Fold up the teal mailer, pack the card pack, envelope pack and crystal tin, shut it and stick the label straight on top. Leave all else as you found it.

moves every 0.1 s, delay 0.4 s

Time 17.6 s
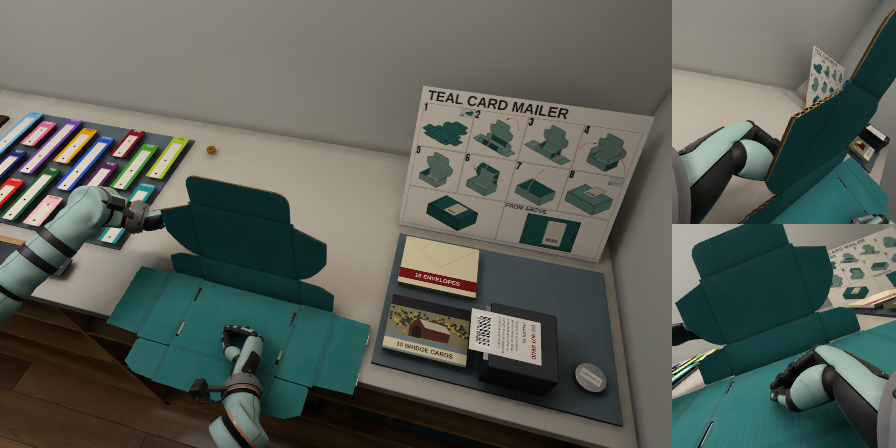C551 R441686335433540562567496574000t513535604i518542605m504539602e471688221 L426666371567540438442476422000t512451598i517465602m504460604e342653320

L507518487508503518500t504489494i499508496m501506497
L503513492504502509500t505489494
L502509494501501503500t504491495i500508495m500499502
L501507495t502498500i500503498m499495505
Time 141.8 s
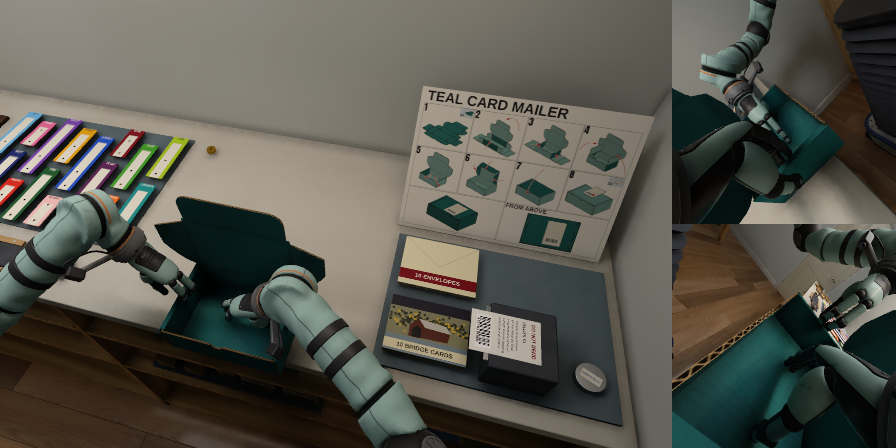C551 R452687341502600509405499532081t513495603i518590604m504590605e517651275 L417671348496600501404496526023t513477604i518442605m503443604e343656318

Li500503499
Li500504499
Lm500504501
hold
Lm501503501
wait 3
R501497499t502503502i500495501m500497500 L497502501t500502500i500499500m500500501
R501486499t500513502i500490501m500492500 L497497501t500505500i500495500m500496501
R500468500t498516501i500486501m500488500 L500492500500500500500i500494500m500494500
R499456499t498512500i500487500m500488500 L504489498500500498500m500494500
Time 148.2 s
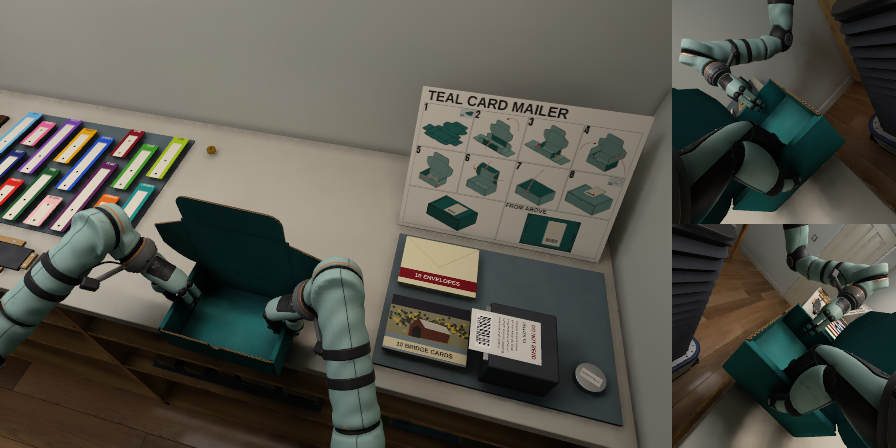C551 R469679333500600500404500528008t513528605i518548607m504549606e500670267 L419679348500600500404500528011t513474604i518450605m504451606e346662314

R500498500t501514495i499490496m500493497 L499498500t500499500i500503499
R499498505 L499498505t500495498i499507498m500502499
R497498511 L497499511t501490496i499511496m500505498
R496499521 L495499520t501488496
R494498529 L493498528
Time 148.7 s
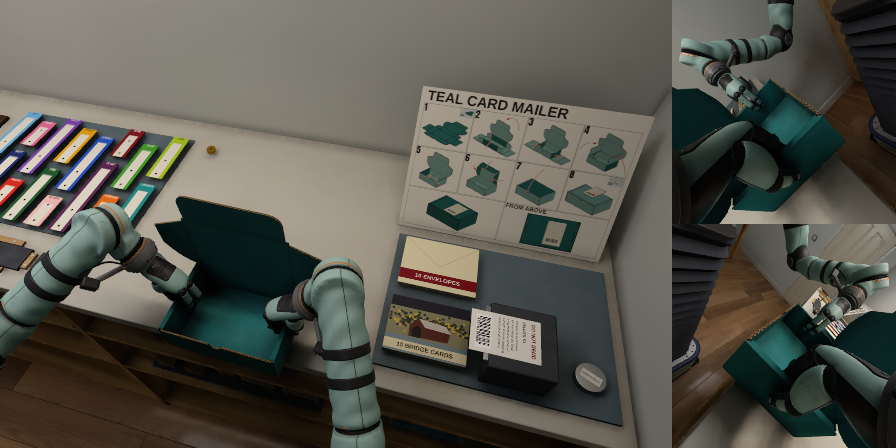C551 R469679333500600500404500528005t513529604i518546605m503547606e500670267 L419679348500600500404500528008t513470604i518450606m504450605e346662314

R493498532 L492498532
R493498532501500500500e489480525 L492498532501499500500
R493498531501499500500e493477524 L493498531
R494498529e496475523 L493498528
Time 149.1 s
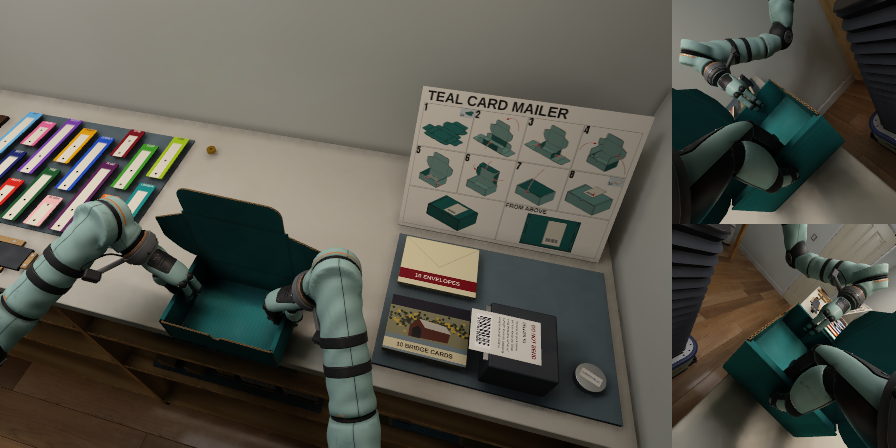C551 R468679341500600499404500528005t512529604i517546605m503547606e497666274 L418679355500600500404500528005t513469604i518452605m504451605e348658317

R496498518e499483514 L496498517
hold
hold
hold
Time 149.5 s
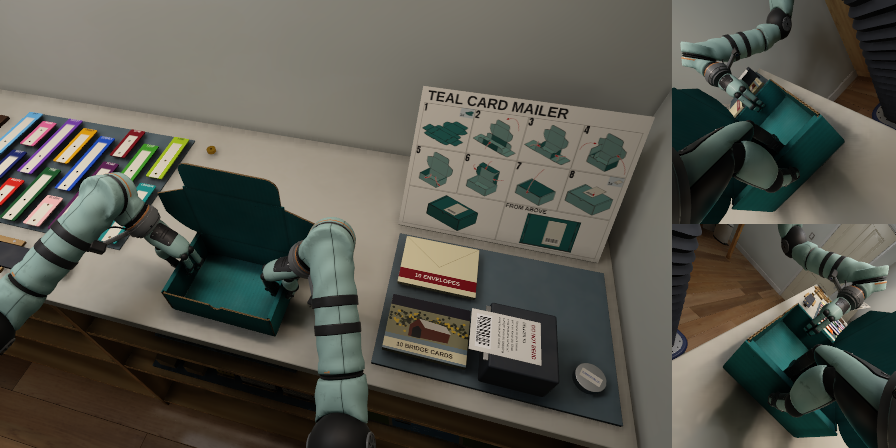C551 R465679356500600499403500526005t512529604i517546605m503546605e493656285 L415679370500600499404501527005t513469604i518452605m504451605e353652323

hold
hold
R501498499
hold
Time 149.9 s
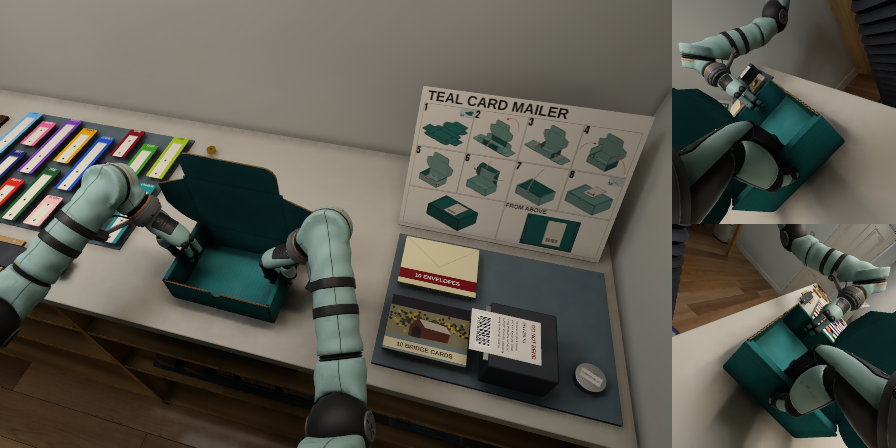C551 R465679359500600499404500526005t512529604i517546605m503546605e494655286 L415679373500600500404500527005t513469604i518452605m504451605e354651323

R501498499
hold
L499498499
hold
B507495500
B518486501
B528478501
R507502503 B537471501
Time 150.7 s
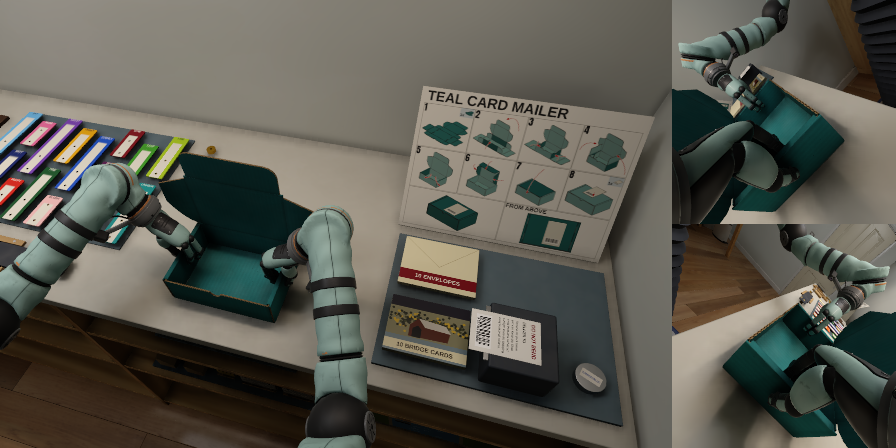C551 R465679359500600500404500527005t512529604i517546605m503546606e494655286 L415679373500600500404500527005t513469604i518452605m504451605e354651323

B542467502
B543466502
B540469501
B533474501
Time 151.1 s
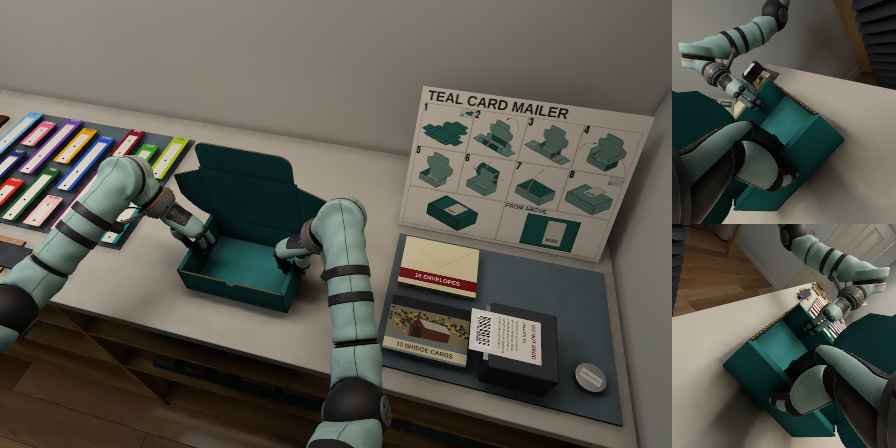C551 R476679368500600500403500526005t512529604i517546605m503547606e505654295 L426679382500600500404500527005t513469604i518452605m504451605e366651332

B524482501
B512491500
hold
hold
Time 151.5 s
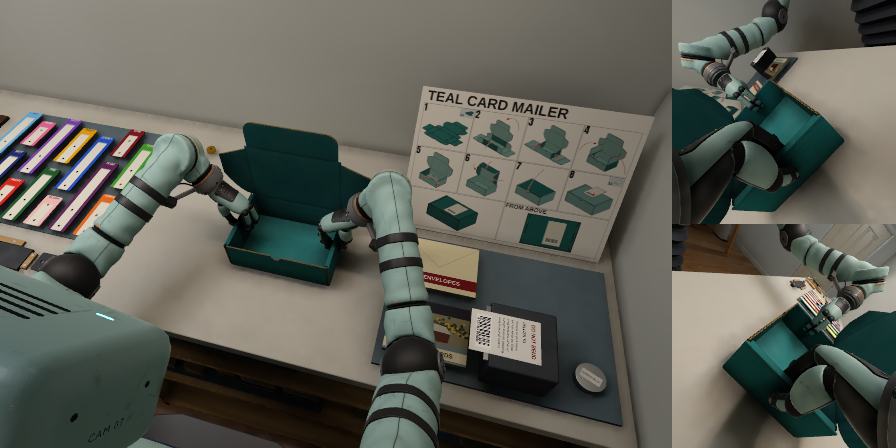C551 R494679382500600500403500526005t512529604i517546605m503546606e523655309 L444680396500600500404500527005t513469604i518452605m504451605e382651345

hold
hold
hold
hold
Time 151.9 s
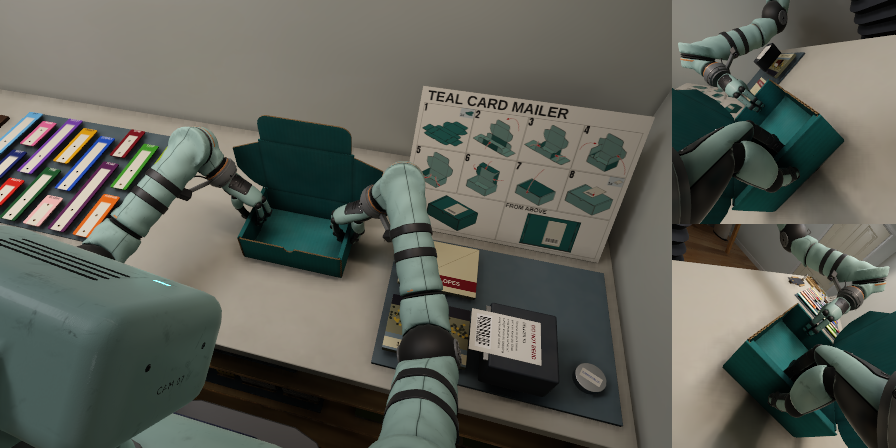C551 R496679383500600500403500526005t512529604i517546605m503547606e526655311 L446679397500600501404500527005t513469604i518452605m504451605e385652347

hold
hold
Rt500509497i500494498m501496499 Lt501493498i500506498m500503499
R500498499t500502500i500499500m500499500 L500498499t500498500i500501500m500501500
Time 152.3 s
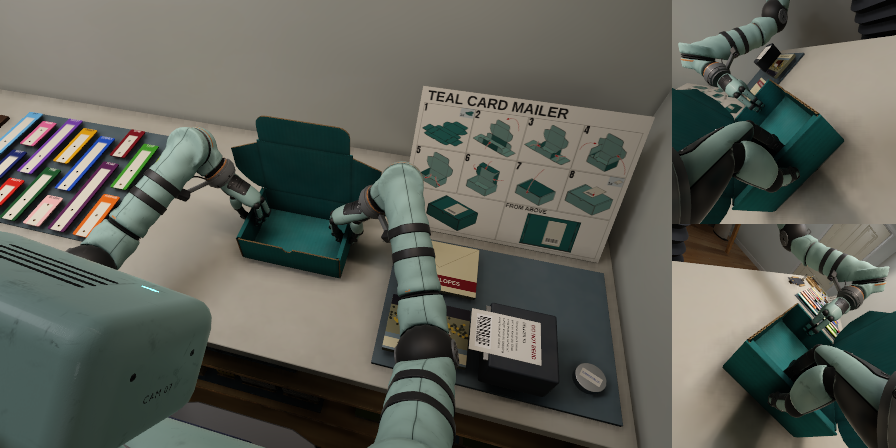C551 R497679384500600500403500526005t512529604i517546605m503547606e526654311 L446679398500600500404500526005t513469604i518452605m504451605e386651347

Rt500499500i500501500m500501500 Lt500501500i500499500m500499500
Rt500499500i500501500 Lt500501500i500499500m500498500
Rt500498499i500502499m500502499 Lt500502500i500498500m500498500
Rt500498500i500502500m500503500 Lt500502500i500498500m500497500
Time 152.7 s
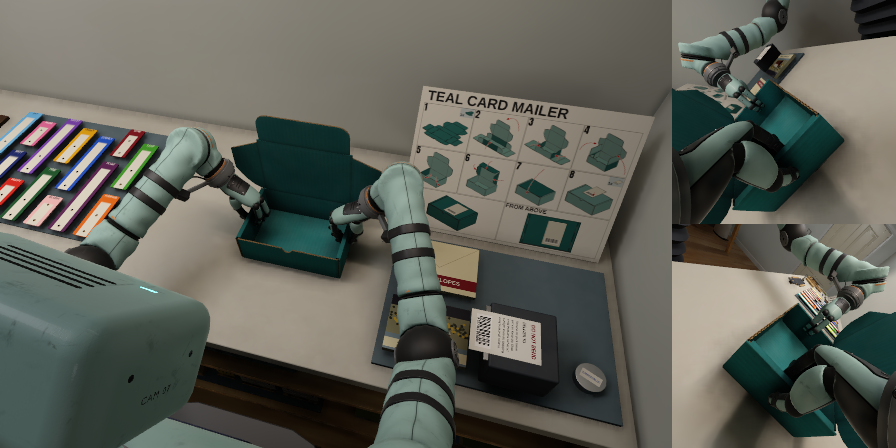C551 R496679384500600500403500526006t512529604i517547606m503547606e526654311 L446679397500600500404500526006t513470604i518451605m504451605e385651347

Rt500493500i500508500m500509500 Lt500507500i500493500m500494500
Rt501489500i500513500m500513499 Lt500512500i500488500m500488500
Rt501485500i500516500m500515499 Lt500517500i500484500m500484500
Rt501483500i500518500m500517500 Lt500519500i500482500m500482500
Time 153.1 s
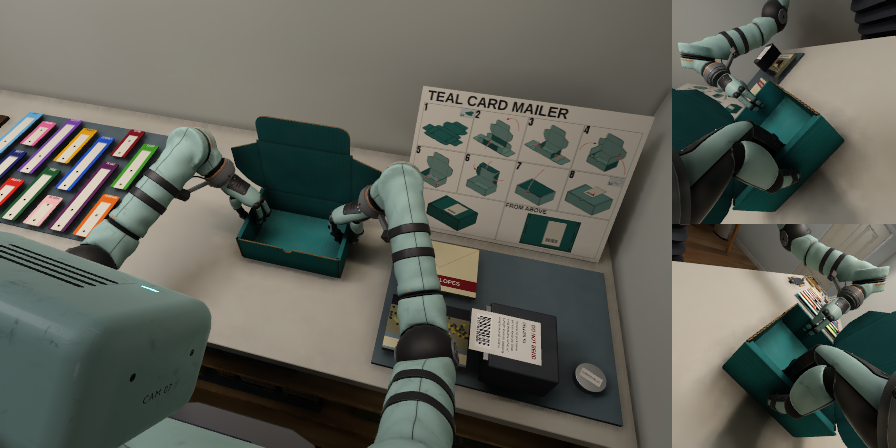C551 R496679384500600500403500526010t512527604i517549605m503549606e526654311 L446679397500600500404500526010t513471604i518449606m503449605e385651347

Rt500481500i501518500m500518500 Lt500520500i500482500m500482500
Rt500481500i501518500m500518500 Lt500518500i500482500m500482500
Rt500483499i501517499m501518500 Lt500517499i500487499m500484500
Ri500511498 Li500491498
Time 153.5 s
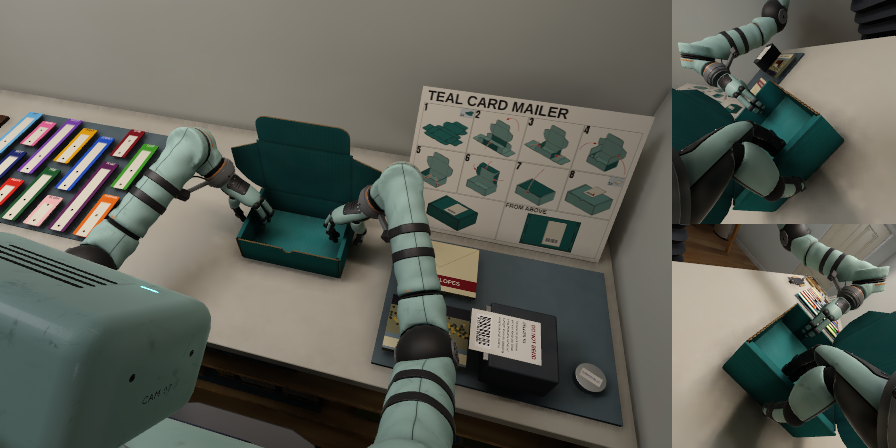C551 R496679384500600500403500526042t513512605i517566606m503566605e526654311 L446679397500600500404500526043t513488605i518432606m503432605e385651347

hold
hold
hold
hold
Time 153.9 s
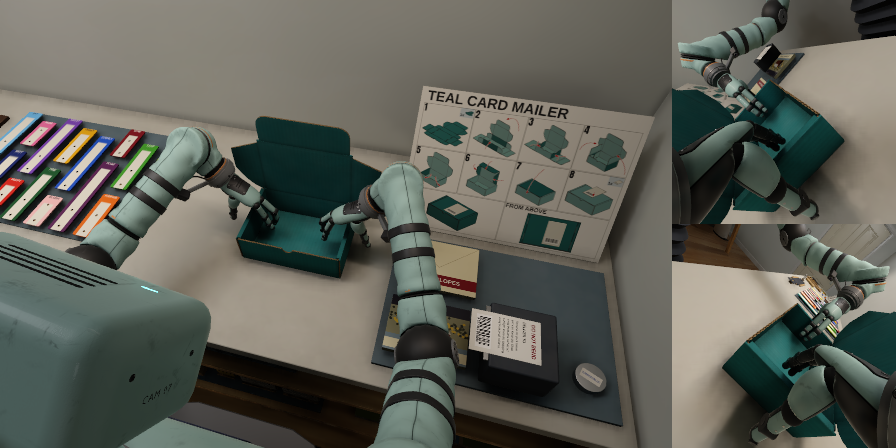C551 R496679384500600500403500526081t513491604i518588605m504588606e526654311 L446679397500600500404500527081t513509604i518414605m503412606e385651347

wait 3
R500497498 L500497499
hold
L500497498
R500497499 L500496498
R500493499 L500493499
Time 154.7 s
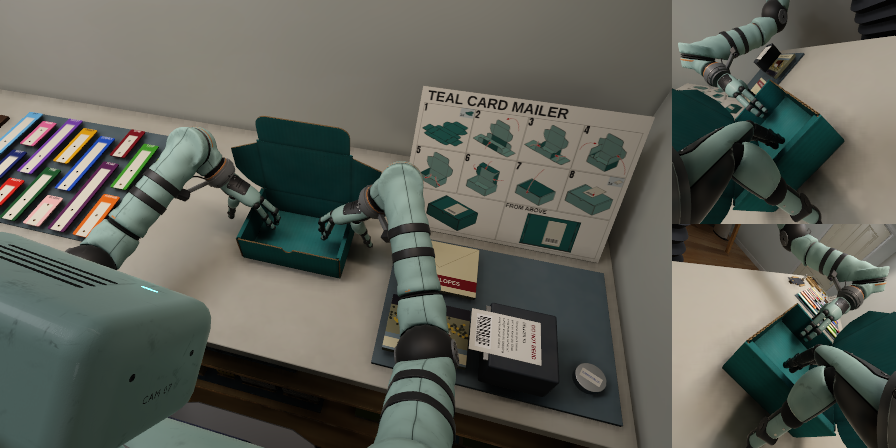C551 R496679384500600500403500526081t513489603i518586605m504590606e526654311 L446679398500600500404500527081t513511603i518413605m503410606e385651347

R501487499 L500488499
R501477500 L500477499
R504468498 L500468497
R513463491 L498462490
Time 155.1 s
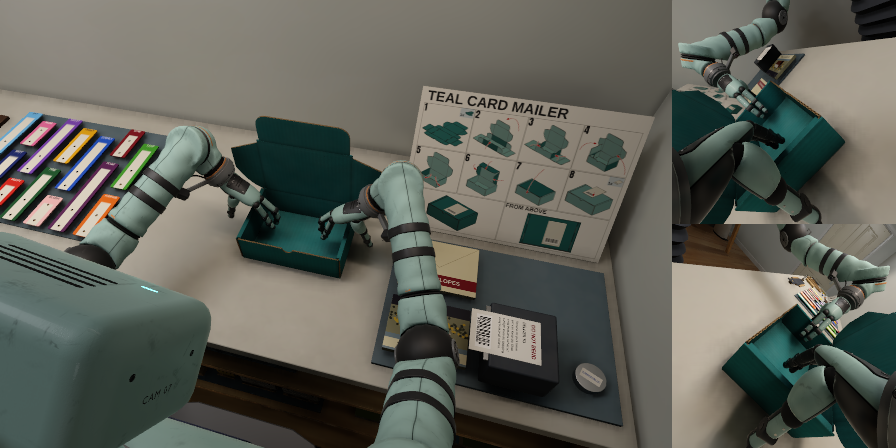C551 R496678384500600500403500526081t513489603i518586605m504590606e526654311 L446678397500600500404500527081t513511603i518413605m503410606e385651347

R525465482500501501500 L500463481500498501500
R537473472501503502500 L515474469500495503500
R546483465502505503500e539509472 L530485460500492504500
R551491462503507505500e537515464 L540491456500491504500e513506499
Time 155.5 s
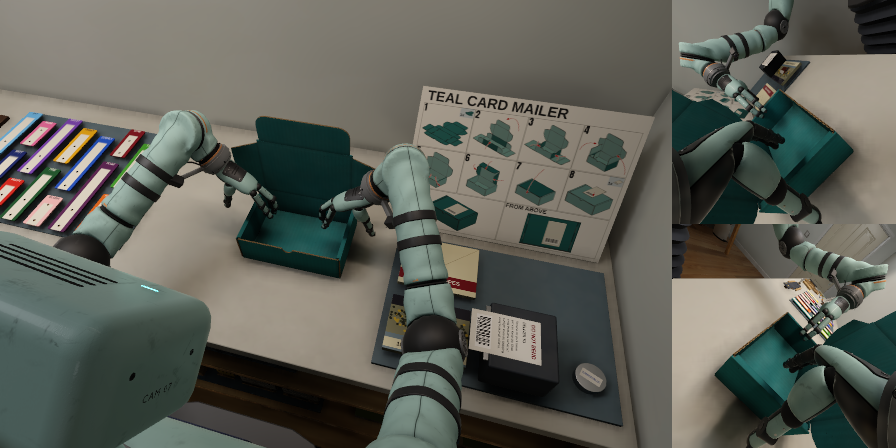C551 R499665383500600500403500526081t513489603i518586605m504590606e531649313 L446665396500600501404500526081t513511603i518413605m503410606e382645350

R552496461503508506500e534516458 L545495456500491504500e522505501
R552498460503509506500e531514454 L547498458499492503500e527502502
R551498461504510506500e527512453 L547502462499494502500e532501501
R550498461504510506500e522510454 L547505466500496501500e537503499
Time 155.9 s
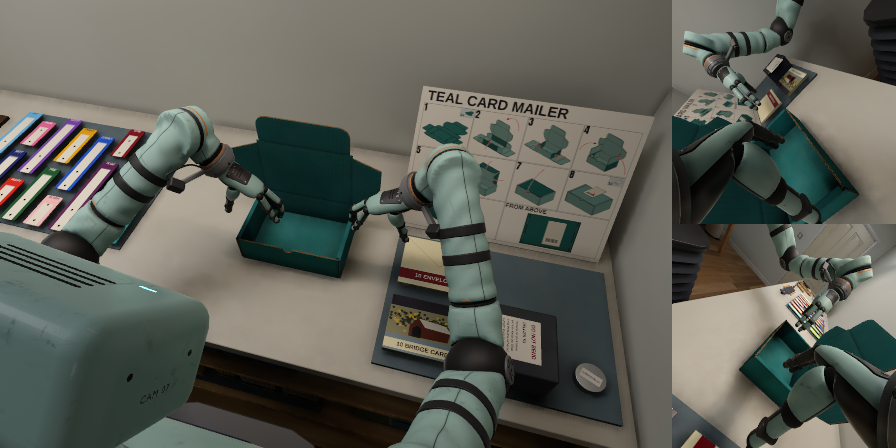C551 R517657368496600505406495533081t513489603i518586605m504590606e547653300 L456658380494600502401494516081t513511603i518413605m503410606e382645350

R550499461503509506500e518508455 L548508469e540505495
R549499462503509506500e514505457 L549510472500500500500e543505492
R544498466503508505500e510503463 L550510473e541500492
R531498476502506503500 L549510473500501499500e535487498
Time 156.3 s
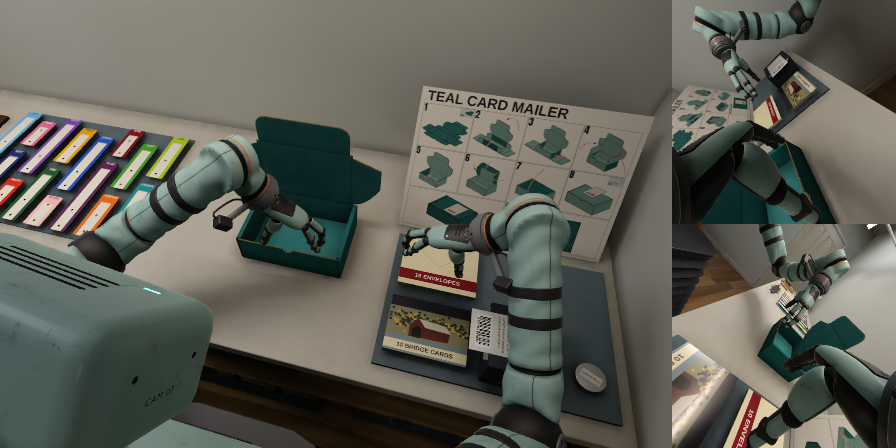C551 R537656353489599512412485545081t513489603i518586605m504590606e557657284 L474658364490599501401490506081t513511603i518413605m503410606e392645351

R517498486501504502500 L548511473e532476502
R506498494 L548511475e536481496
R500499498 L543510477
L532507482
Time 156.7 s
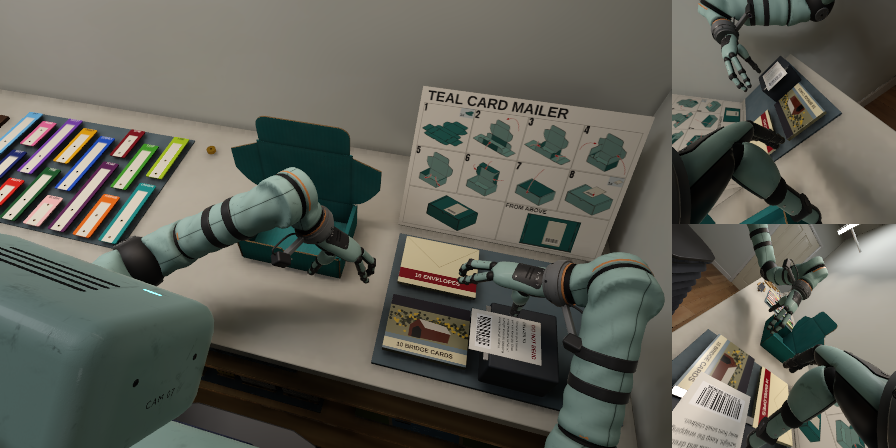C551 R558656336483596520420474555081t513489603i518586605m504590606e563660262 L499664349488599500401488506081t513511603i518413605m503410606e413644348

L520503488501501499500
L508500494
hold
L498499500500500499500
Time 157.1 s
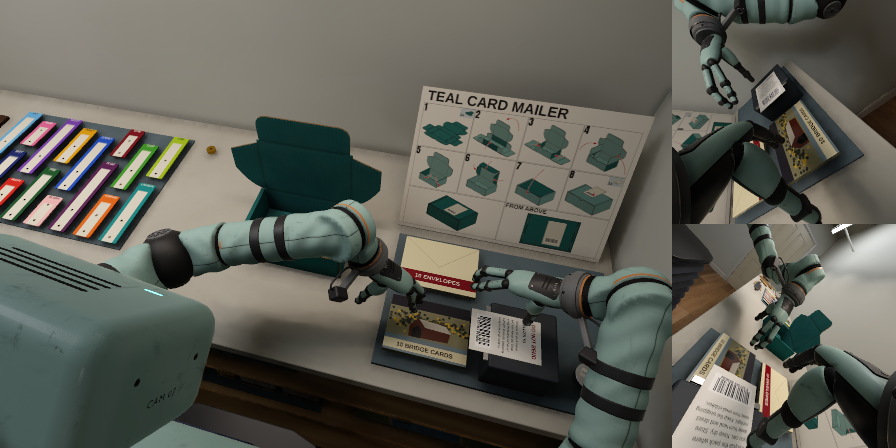C551 R559656335482596520421473556081t513489603i518586605m504590606e563661261 L518669339488599500401488507081t513511603i518413605m503410606e428638344

hold
hold
hold
hold
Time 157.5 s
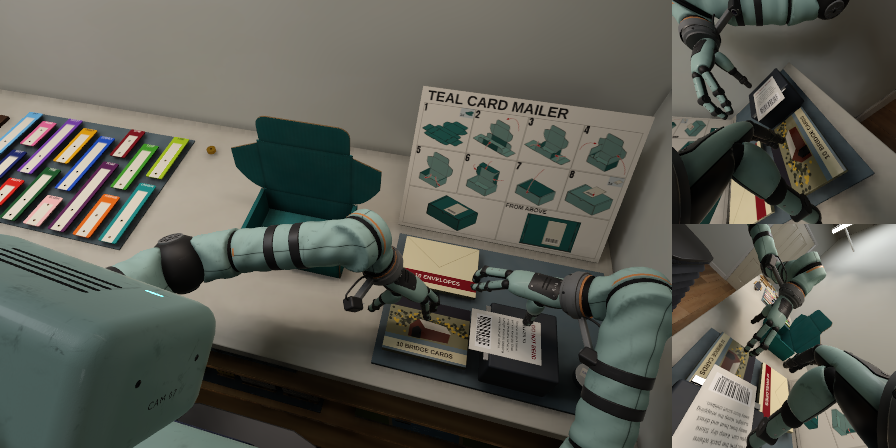C551 R559656335482596520421474556081t513489603i518586605m504590606e563661261 L520669338489599501401489507081t513511603i518413605m503410606e430638342

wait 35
L502503498
L506509497500499500500
L510515495500498499500e508498495
L511519495500498499500e508493498
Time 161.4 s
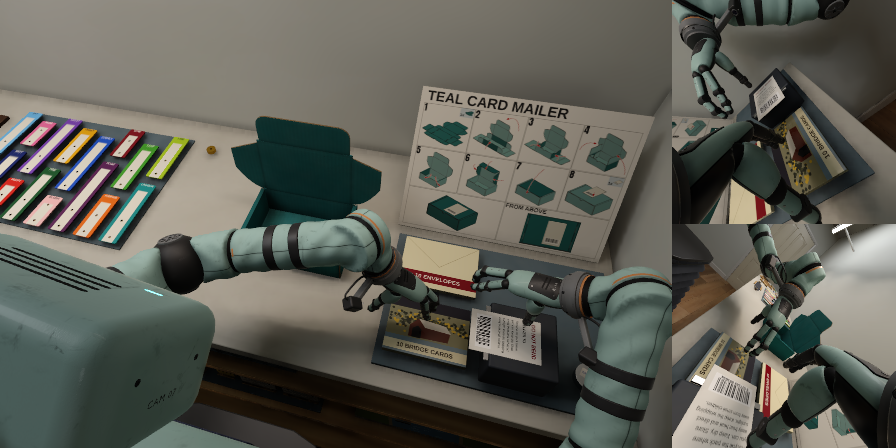C551 R559656335482596520421474556081t513489603i518586605m504590606e563661261 L520669338489599501401489507081t513511603i518413605m503410606e430638342

L507517496e506495499
L501513498e501500500
L493505501
L486500502
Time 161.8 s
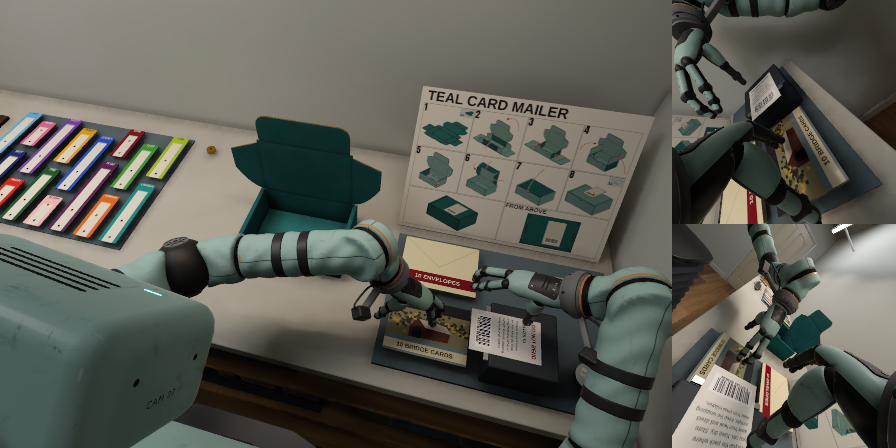C551 R559656335482596520421474556081t513489603i518586605m504590606e563660261 L524676336489599500401489505081t513511603i518413605m503410606e433637341

L483500503
L483500503m500502500
L484500503m500503500
L485498503
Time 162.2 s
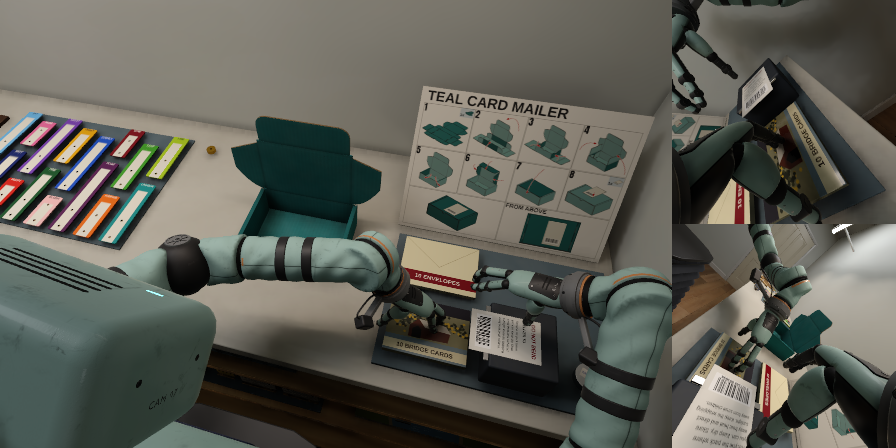C551 R559656335482596520421474556081t513489603i518586605m504590606e563661261 L523680336490600500401490505081t513511603i518413605m504409605e431638342

L488488503502499499500m500503501
L492479503506499495500
L493480508514497486500m500499500
L493486512522495477500m500499500
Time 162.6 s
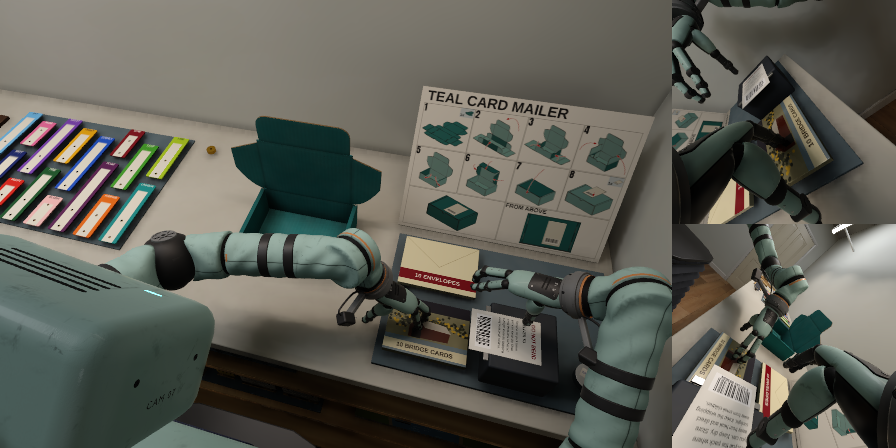C551 R559656335482596520421474556081t513489603i518586605m504590606e563661261 L517680338490600501401490505081t513511603i518413605m504409605e426639345

L493490511522495477500e471535491
L494492509517496482500e479534487
L497495505510498489500e488519491
L499498501505499496500e496507496
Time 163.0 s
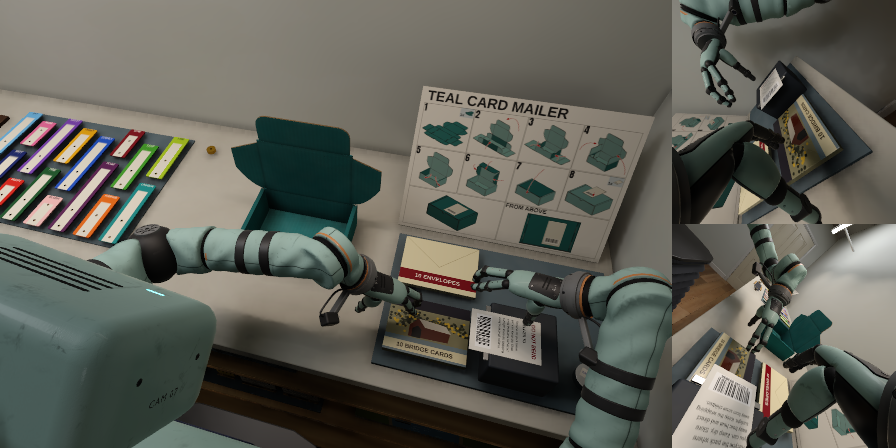C551 R559656335482596520421473556081t513489603i518586605m504590606e563661261 L515673342506599516400506501081t513511603i518413605m504411605e418639348

hold
hold
hold
hold
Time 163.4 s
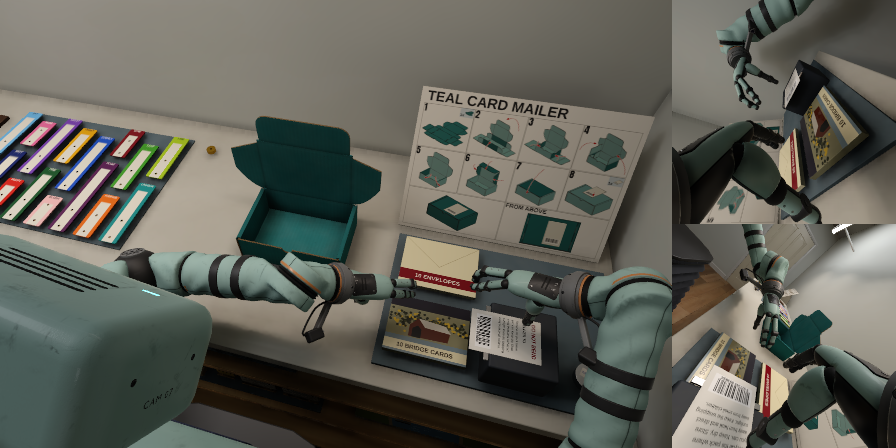C551 R559656335482596520421474556081t513489603i518586605m504590606e563660261 L514670346527589537404529500081t513511603i518412605m504410605e409652345

hold
hold
hold
hold
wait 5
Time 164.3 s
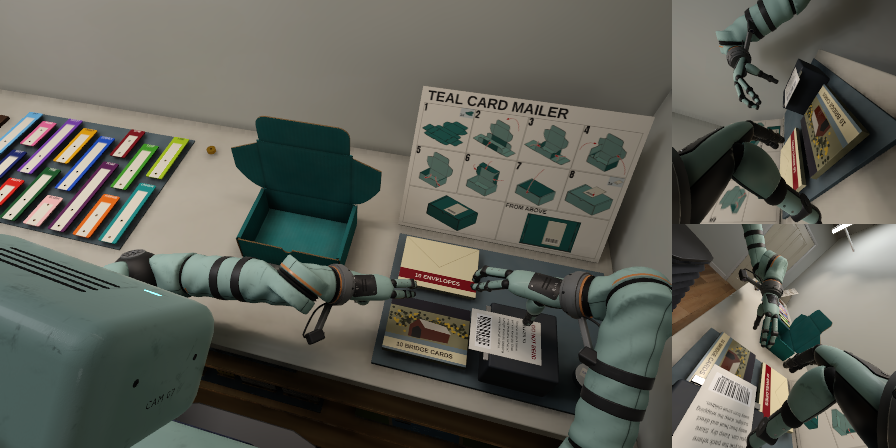C551 R559656335482596520421474556081t513489603i518586605m504590606e563660261 L514670346527589537404529500081t513511603i518412605m504410605e409652345

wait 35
Li500499500m500509500
Li500506502m500520501
Li501520504m499519501
Li501520503m499513502
Li501520501m499512501
Li499520499m500512501
Li499518497m500513499
Li499515497m501514498
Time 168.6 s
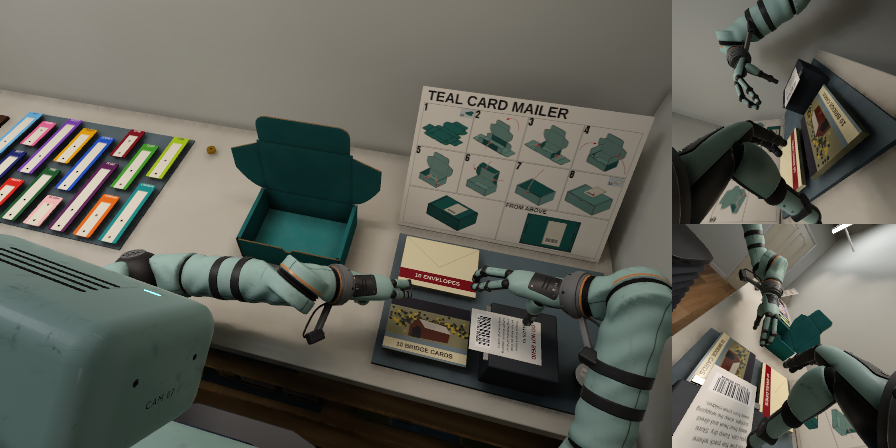C551 R559656335482596520421474556081t513489603i518586605m504590606e563660261 L514670346527589537404529500069t513511603i519428608m503430607e409652345

Lm501512498
hold
Li500501500
hold
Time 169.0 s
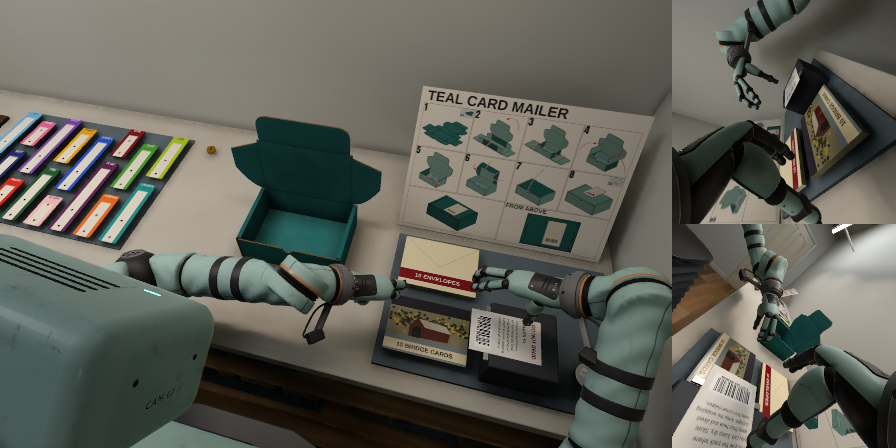C551 R559656335482596520421474556081t513489603i518586605m504590606e563660261 L514670346527589537404529500050t513511603i518450606m503445607e409652345

Rm500494500
Ri501497501m500483501
Ri501482503m499480500
Ri502480503m499486502
Ri501480502m499488502
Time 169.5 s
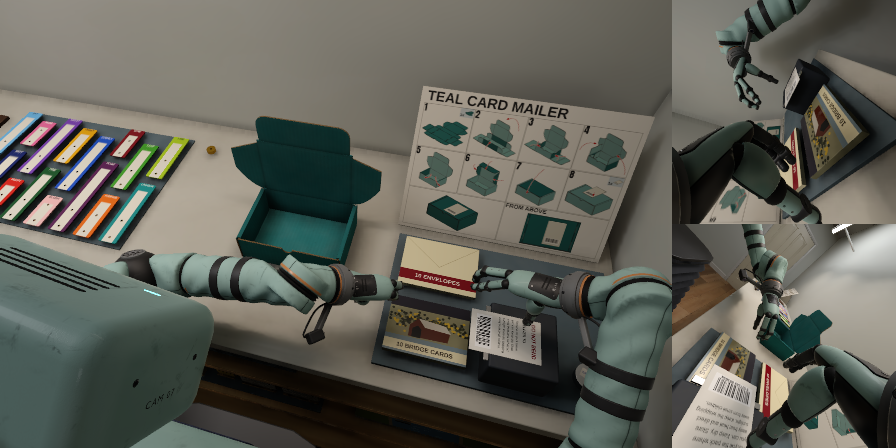C551 R559656335482596520421474556081t513489603i518586605m504590606e563660261 L514670346527589537404529500045t513511603i518453605m504453606e409652345

Ri500485500m500488501
Rm500486499
Ri499493499m500485498
Rm500487497
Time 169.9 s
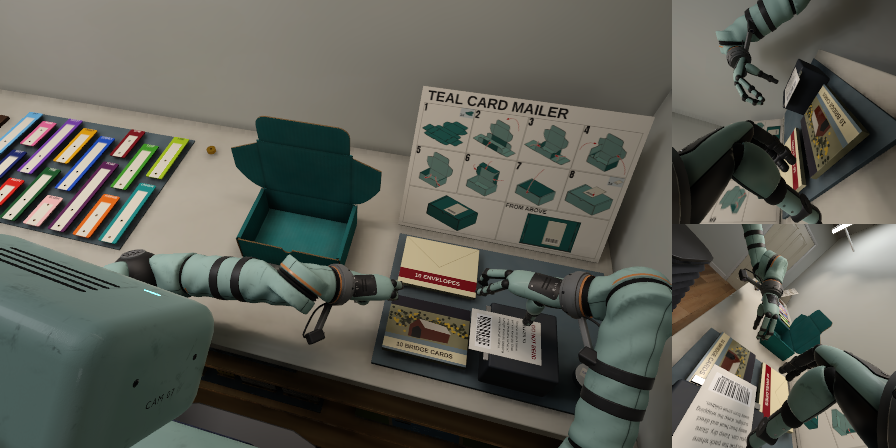C551 R559656335482596520421474556067t513489603i519566609m503570607e563660261 L514670346527589537404529500045t513511603i518453605m504453605e409652345

Ri500497499m501491498
Ri500496498
Ri500495498
Ri499496498
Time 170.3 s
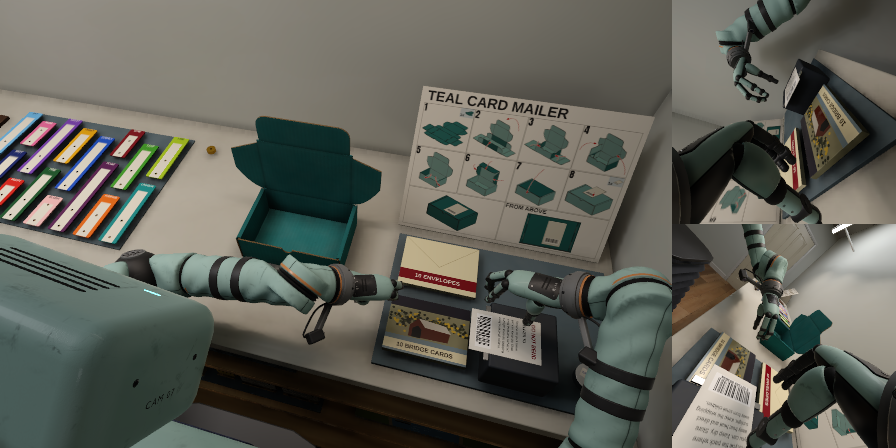C551 R559656335482596520421474556052t513489603i518554608m503553607e563660261 L514670346527589537404529500045t513511603i518453605m504453605e409652345

hold
Ri500499500
hold
R498498499
hold
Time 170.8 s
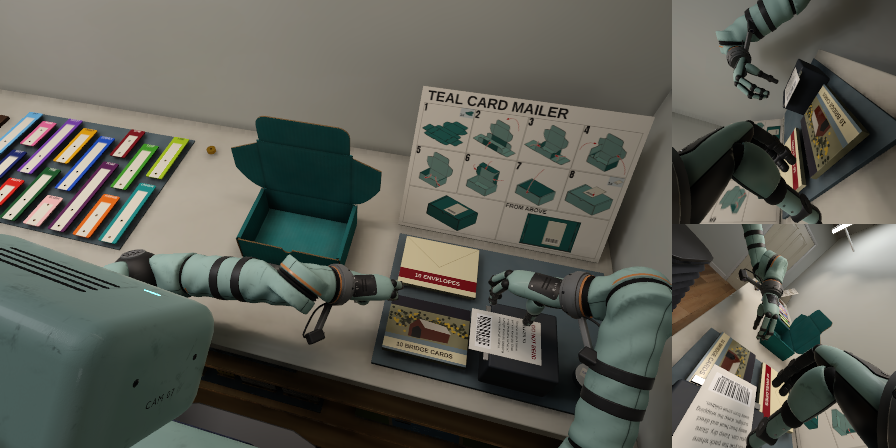C551 R559656335482596520421474556045t513489603i518547606m504547605e563660261 L514670346527589537404529500045t513511603i518453605m504453605e409652345

hold
R496499508496498502500 L502499501
R493500520490495506500 L505500502
R489502533484492510500 L509501505
R486504541479490512500 L513502506
R486510536481491511500 L515502506
R486516524486493508500 L515501507500500499500
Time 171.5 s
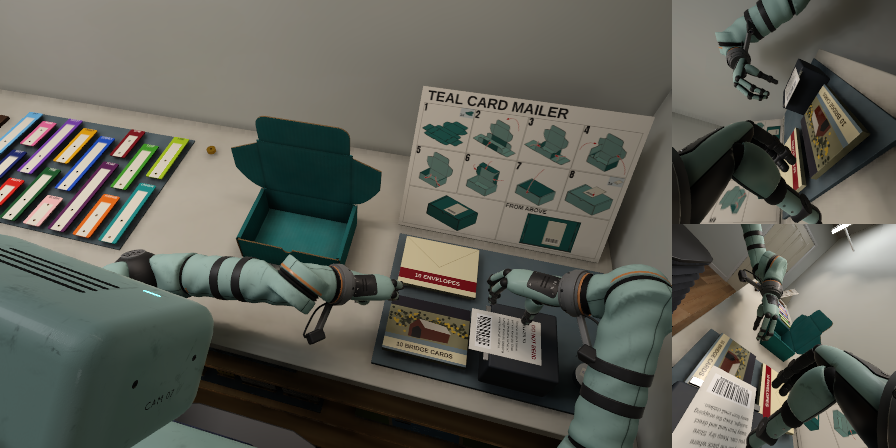C551 R559656336480596518421474555045t513489603i518547606m504547605e564659262 L514670346527589537404529500045t513511603i518453605m504453605e409652344

R486525506492496504500 L515501505
R488532492e487522498 L514502504
R491530488 L510506503
R493525490 L505510503
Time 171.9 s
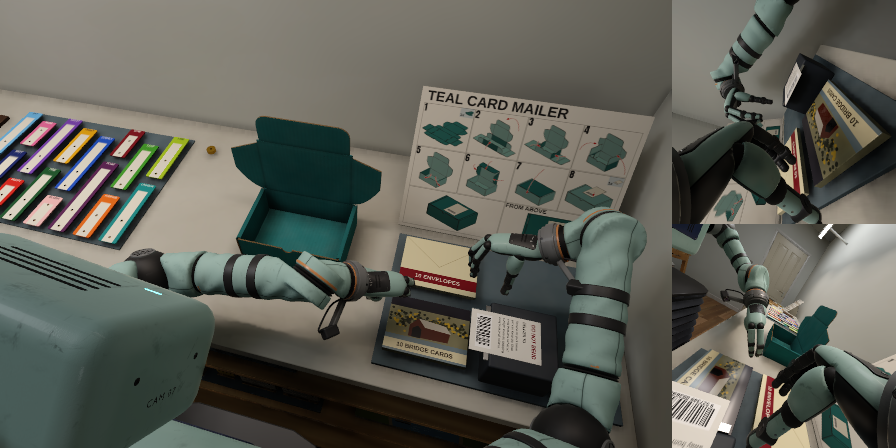C551 R553661353462591484418474551045t513489603i518547606m504547605e564645286 L521672349527589537404529500045t513511603i518453605m504453605e416650344

R495521492 L502514503
R495518493 L501515501
R492510496 L504509499
R489501500 L506501498
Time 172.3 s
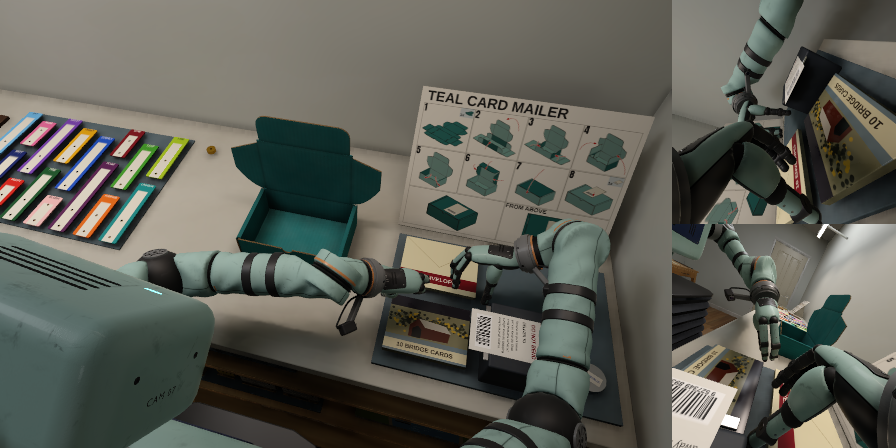C551 R549673351460589479417474550045t513489603i518547606m504547605e560652284 L527674351527589537404529500045t513511603i518453605m504453605e419649342

R487498501 L498498499
R485498502 L490498501
R483498503 L486498502
R483498503 L485498502
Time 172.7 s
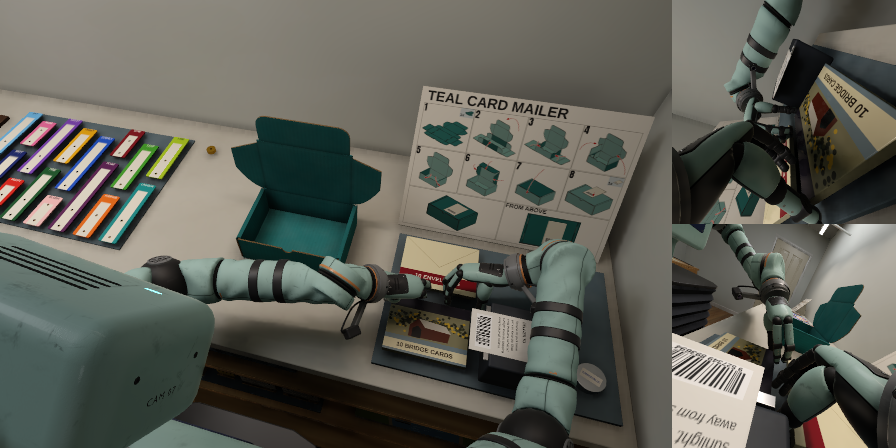C551 R546681349460589480417474550045t513489603i518547606m504547605e557658281 L529681352527589537404530500045t513511603i518453605m504453605e422651340

R484499502 L484498503
R486498502 L485498502
R495498499 L486497501
R504497496 L488497500
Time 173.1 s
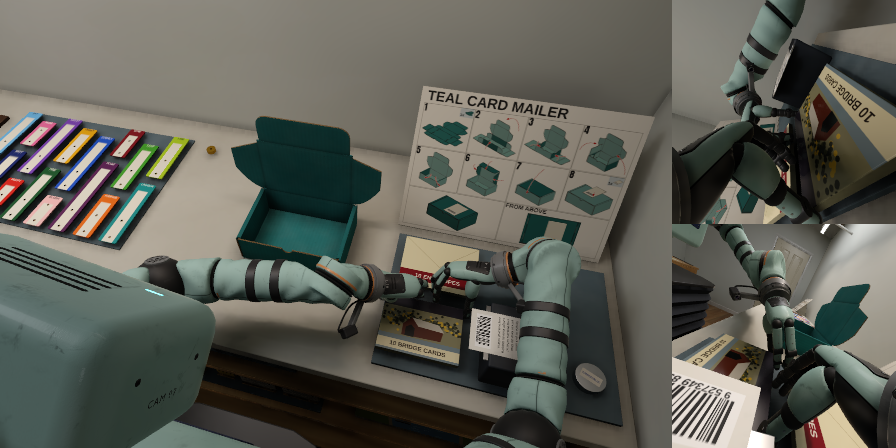C551 R540681350460589479417475550049t512486602i518547606m504547605e555660282 L525681353528589537404530500048t512514602i518453605m504453605e417652342

R504495492501501500500 L491496495
R500494489503501499500e500507490 L494495490
R497495487507503496500e495514483 L496496489
R495497486512505493500 L496497489
